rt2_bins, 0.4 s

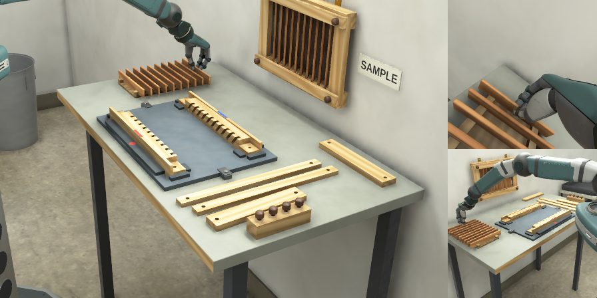R 697 -444 27, 11 10 -99, 68 -74 0, 3, tips 15 38 124, 21 56 125, 4 56 126. Base. Camera -1263 -961 763, 87 18 -46, 22 -98 1

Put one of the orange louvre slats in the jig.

0 82 125 164 152 132 90 255 128 128 128 128 128 128 128 128 128 128 128 128
